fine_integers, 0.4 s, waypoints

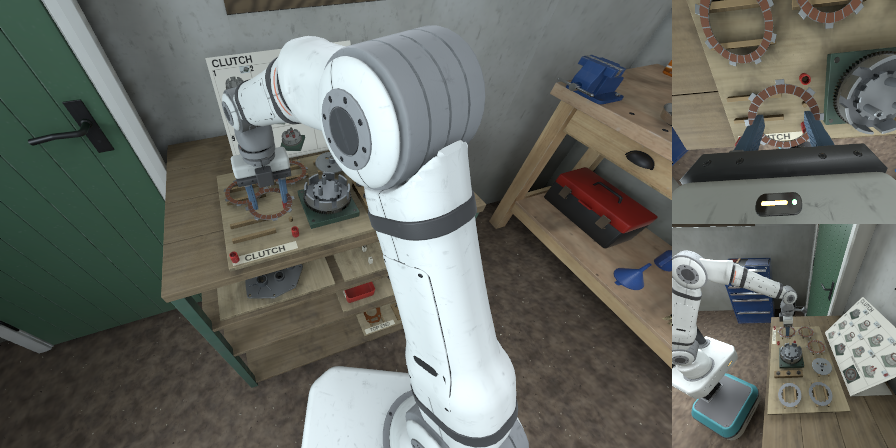R 471 357 92, -1 0 -100, 42 -91 0, 57. Camera 1 157 569, 65 6 -76, 10 -100 0
47087,35714,9249,-30686,-6689,171,5694

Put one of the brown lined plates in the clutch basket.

51457,28289,13580,-30704,-6697,155,5959
